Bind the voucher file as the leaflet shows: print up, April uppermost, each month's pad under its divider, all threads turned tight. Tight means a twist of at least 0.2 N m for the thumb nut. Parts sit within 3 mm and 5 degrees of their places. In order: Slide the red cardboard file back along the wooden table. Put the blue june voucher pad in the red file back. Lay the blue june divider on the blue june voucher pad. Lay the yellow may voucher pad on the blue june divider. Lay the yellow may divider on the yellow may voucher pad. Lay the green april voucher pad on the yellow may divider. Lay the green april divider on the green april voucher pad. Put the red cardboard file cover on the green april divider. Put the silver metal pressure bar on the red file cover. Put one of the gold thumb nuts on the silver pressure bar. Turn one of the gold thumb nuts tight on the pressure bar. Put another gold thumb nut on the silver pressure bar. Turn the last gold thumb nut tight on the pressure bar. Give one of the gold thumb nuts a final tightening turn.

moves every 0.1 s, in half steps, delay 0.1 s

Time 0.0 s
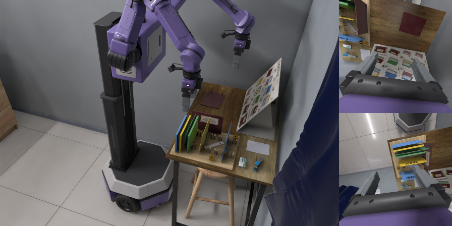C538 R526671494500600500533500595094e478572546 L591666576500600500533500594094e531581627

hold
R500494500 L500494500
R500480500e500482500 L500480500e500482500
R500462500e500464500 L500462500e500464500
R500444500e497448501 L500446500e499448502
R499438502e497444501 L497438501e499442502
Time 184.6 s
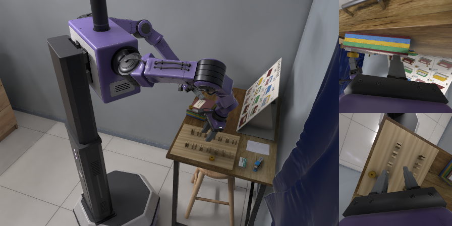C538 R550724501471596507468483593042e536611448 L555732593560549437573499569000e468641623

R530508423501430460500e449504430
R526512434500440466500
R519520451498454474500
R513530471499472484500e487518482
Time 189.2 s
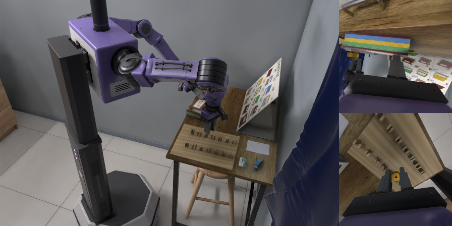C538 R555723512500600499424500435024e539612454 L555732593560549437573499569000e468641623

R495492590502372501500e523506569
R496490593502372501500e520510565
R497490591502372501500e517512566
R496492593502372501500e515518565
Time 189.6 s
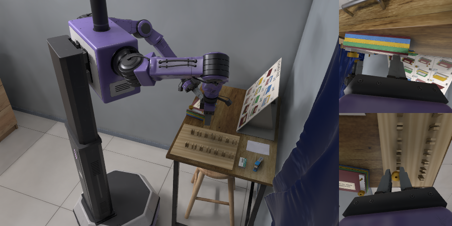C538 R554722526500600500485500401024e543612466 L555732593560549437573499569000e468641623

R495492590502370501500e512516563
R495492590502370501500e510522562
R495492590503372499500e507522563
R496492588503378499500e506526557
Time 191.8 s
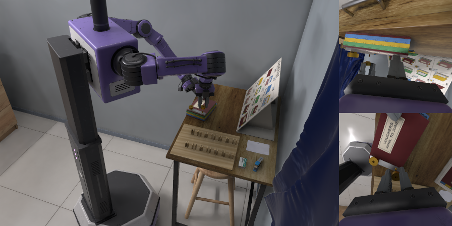C538 R551725563500600500600500509024e546624493 L555732593560549437573499569000e468641623

R503520504
hold
hold
hold
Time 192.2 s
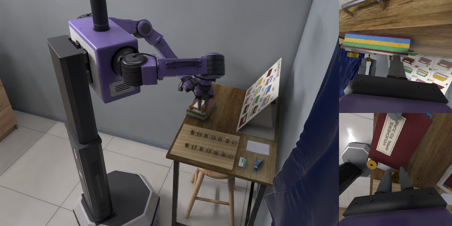C538 R551729564501600500600499509024e546627494 L555732593560549437573499569000e468641623

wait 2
R502504501499500502500
R502506501
R502508501
R500510500
R500510500
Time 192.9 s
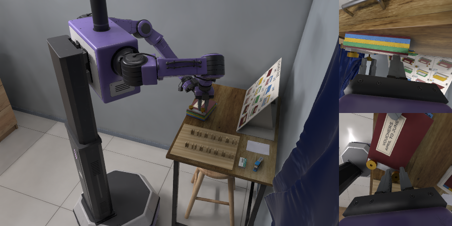C538 R551729564500600500600500509024e546627494 L555732593560549437573499569000e468641623

R500510500
R502510501
R502510501
R502500501
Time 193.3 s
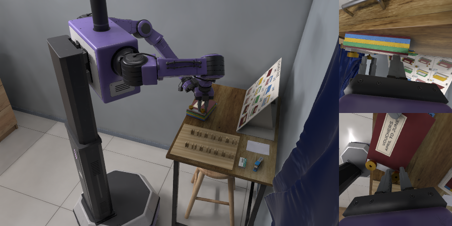C538 R551731564500600500600500509024e546628495 L555732593560549437573499569000e468641623

hold
hold
hold
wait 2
R502500501500506500500
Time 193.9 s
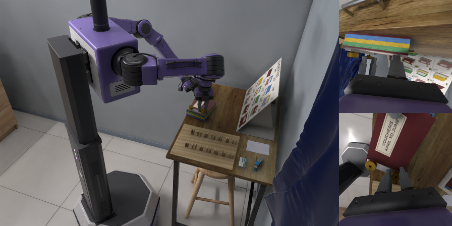C538 R551731564500600500600500509024e546628495 L555732593560549437573499569000e468641623

R504500500500540500500
R507502499499580502500
R510502498499612502500e498484512
R510500498500626500500e497480514
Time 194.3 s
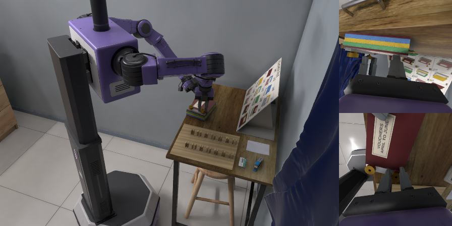C538 R552731564500600500600500491024e546627496 L555732593560549437573499569000e468641623

R509500496498630499500e498484512
R508500493498632499500
R508500493500632500500
R506500492500632500500
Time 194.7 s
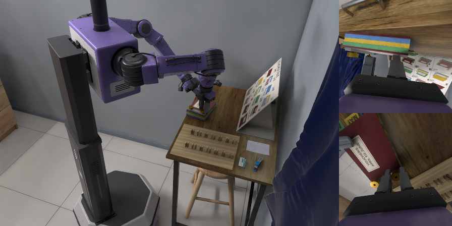C538 R553731563500600500563500422024e545624497 L555732593560549437573499569000e468641623

R505500491497632501500e494472515
R503500490497632501500e493472517
R500500491497632501500e492472519
R498500490498632499500e491470520
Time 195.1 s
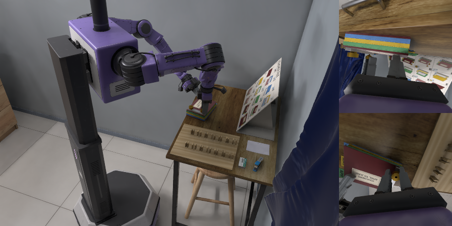C538 R554731561500600500504500400024e545620500 L555732593560549437573499569000e468641623

R498500492498632499500
R495500493498632499500
R494502494499632502500
R494500494499632502500
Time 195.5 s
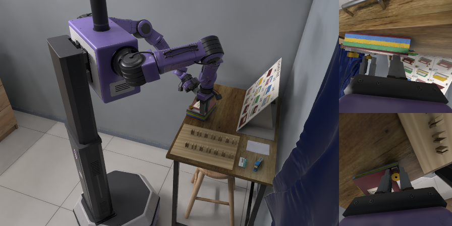C538 R553731560500600500436501423024e543615503 L555732593560549437573499569000e468641623

R493500496499632502500e480470537
R492500498498632499500e477470540
R493500501498632499500
R492500502500634500500
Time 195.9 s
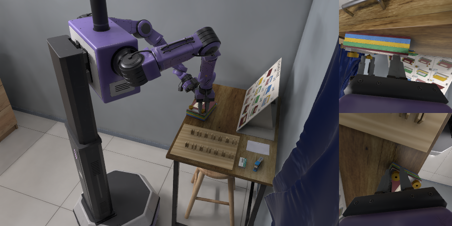C538 R551731559500600500400500495024e540609510 L555732593560549437573499569000e468641623

R494500503500634500500
R494500506500632500500
R496500507500632500500
R498500508500632500500
